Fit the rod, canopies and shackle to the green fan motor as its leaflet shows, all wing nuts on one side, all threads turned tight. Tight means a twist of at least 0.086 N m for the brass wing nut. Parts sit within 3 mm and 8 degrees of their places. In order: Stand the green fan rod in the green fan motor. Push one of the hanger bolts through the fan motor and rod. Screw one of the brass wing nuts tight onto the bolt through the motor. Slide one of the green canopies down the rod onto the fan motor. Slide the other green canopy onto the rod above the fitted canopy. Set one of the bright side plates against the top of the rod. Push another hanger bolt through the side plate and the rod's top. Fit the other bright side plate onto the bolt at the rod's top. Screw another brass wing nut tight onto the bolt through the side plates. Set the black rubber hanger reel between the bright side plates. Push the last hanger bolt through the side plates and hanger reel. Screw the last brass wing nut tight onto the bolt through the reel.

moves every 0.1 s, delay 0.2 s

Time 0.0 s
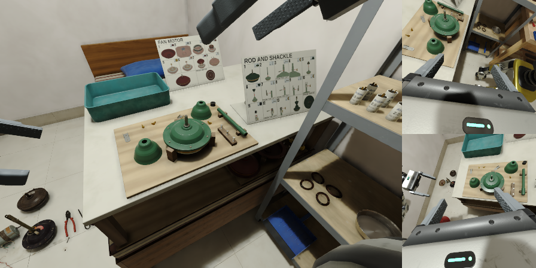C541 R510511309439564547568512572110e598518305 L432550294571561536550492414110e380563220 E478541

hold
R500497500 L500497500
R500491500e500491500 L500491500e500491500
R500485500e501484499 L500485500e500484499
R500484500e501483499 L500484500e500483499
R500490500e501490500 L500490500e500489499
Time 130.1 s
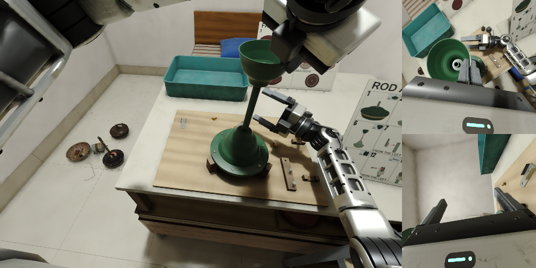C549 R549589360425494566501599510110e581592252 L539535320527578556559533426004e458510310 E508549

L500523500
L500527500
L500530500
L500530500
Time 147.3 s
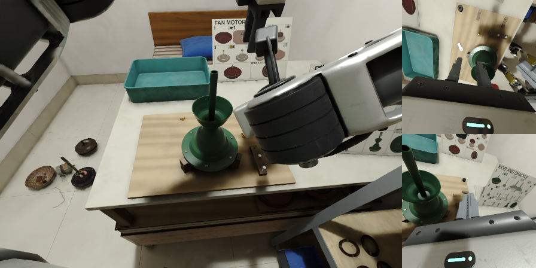C549 R536552317531551580584445503002e583493281 L528539350503598518509518402032e466501305 E508549

R498500501 L498500501
hold
hold
hold
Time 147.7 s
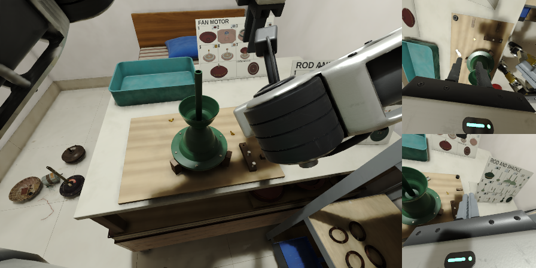C549 R535552317531551580584445503002e583493281 L528539351503598518509518402032e466500305 E508549

R512487501500505500500 L504519494499500500494
R523473503500510500500e515482480 L507538488497500501500
R529467504500512500500e515474473 L510547486496499501500
R529467503500512500500e515479475 L510546485496499501500
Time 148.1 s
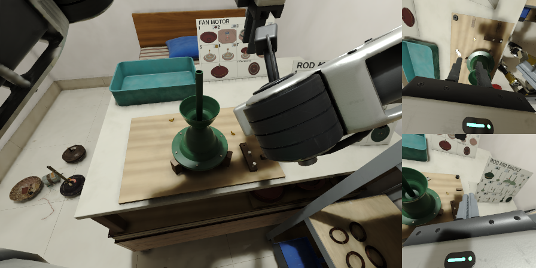C549 R537551318533551579583445501002e584492280 L528541350503598518509517402029e465502305 E508549

R528468502500512500500e516487478 L509546485496500501500
R528468503500512500500e512486476 L510546486497500501500
R528468503500512500500e508483474 L510546486497500501500
R525470502500511500500e507487479 L509545485496500500500
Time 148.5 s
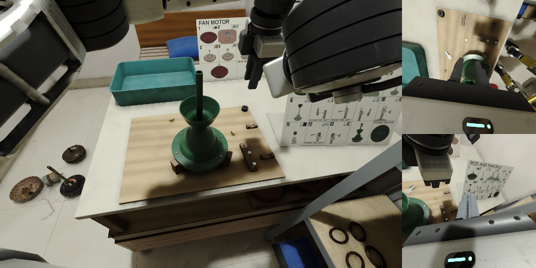C549 R549537319546552572583445486002e591484269 L532562343501599512510512401026e466511308 E508549

R516482501e504494489 L509546485496500500500
R506494501501502499500e501498497 L510546486496499501500
L509546486497499501500
L509545486497500501500
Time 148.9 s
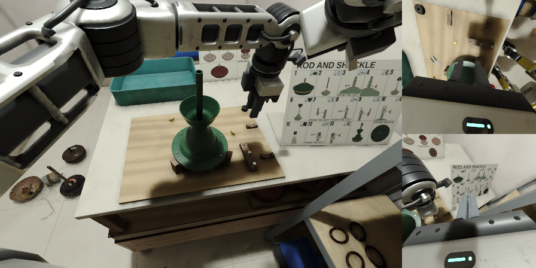C549 R559525320556552565580446475002e594478261 L537582337500600507510507401026e469521309 E508549

L509543487497500501500
L508538488497500500500
L505523492498500500500
hold
